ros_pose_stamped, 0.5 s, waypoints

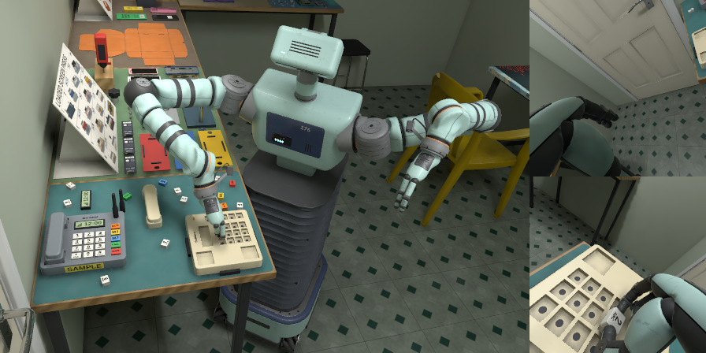R 488 -67 44, -24 10 -97, 78 61 -13, 10, tips 16 23 91, 15 54 92, 5 37 53. L 378 360 273, 1 0 -100, -98 19 0, 81, tips 13 10 103, 18 -89 104, 3 -90 105. Base. Camera 1299 288 933, -76 -23 -61, -38 92 11
right_pose: {position: {x: 0.4878, y: -0.0665, z: 0.0437}, orientation: {x: -0.439, y: -0.889, z: 0.008, w: 0.129}}
right_gripper: {position: 0.0101}
right_thumb: {thumb_x: 0.0162, thumb_y: 0.0230, thumb_z: 0.0907}
right_index: {index_x: 0.0151, index_y: 0.0540, index_z: 0.0916}
right_middle: {middle_x: 0.0054, middle_y: 0.0375, middle_z: 0.0528}
left_pose: {position: {x: 0.3777, y: 0.3605, z: 0.2734}, orientation: {x: -0.635, y: 0.773, z: -0.001, w: 0.002}}
left_gripper: {position: 0.0806}
left_thumb: {thumb_x: 0.0127, thumb_y: 0.0103, thumb_z: 0.1033}
left_index: {index_x: 0.0178, index_y: -0.0890, index_z: 0.1043}
left_middle: {middle_x: 0.0034, middle_y: -0.0895, middle_z: 0.1052}
base: {forward: 0.0000, left: 0.0000, turn_left: 0.000}

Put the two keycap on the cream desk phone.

right_pose: {position: {x: 0.4887, y: -0.0676, z: 0.0345}, orientation: {x: -0.437, y: -0.891, z: 0.011, w: 0.125}}
right_gripper: {position: 0.0000}
right_thumb: {thumb_x: 0.0152, thumb_y: 0.0330, thumb_z: 0.0866}
right_index: {index_x: 0.0168, index_y: 0.0437, index_z: 0.0861}
right_middle: {middle_x: 0.0054, middle_y: 0.0375, middle_z: 0.0527}
left_pose: {position: {x: 0.3778, y: 0.3605, z: 0.2734}, orientation: {x: -0.635, y: 0.773, z: -0.001, w: 0.002}}
base: {forward: 0.0000, left: -0.0001, turn_left: 0.000}
